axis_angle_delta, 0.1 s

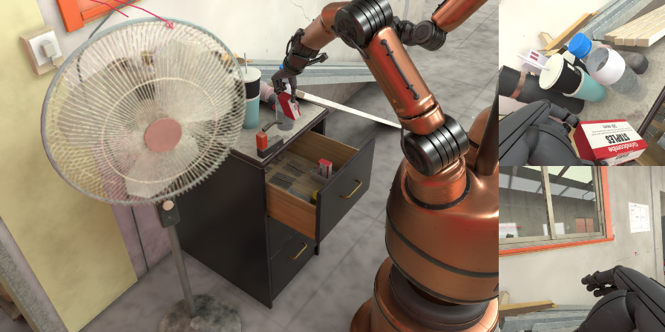R 486 -77 620, 73 50 -45, 66 -70 29, 81, tips 13 -10 103, 18 89 104, 3 90 105, -11 90 102. L 545 183 466, -16 8 -98, -98 -11 15, 29, tips 13 -11 105, 12 -67 105, 5 -38 53, -9 -36 47. Camera -425 976 1245, 64 -42 -64, -59 -80 -7

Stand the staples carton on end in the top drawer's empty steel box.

right position: 0.0 0.0 0.0
left position: -3.7 -1.1 -2.5; rotation: 0.97 0.05 0.24 6.2; gripper: 1.4; thumb: 0.1 -1.5 -0.2; index: 0.1 1.5 -0.3; middle: 0.0 0.0 0.0; ring: 0.0 0.0 0.0
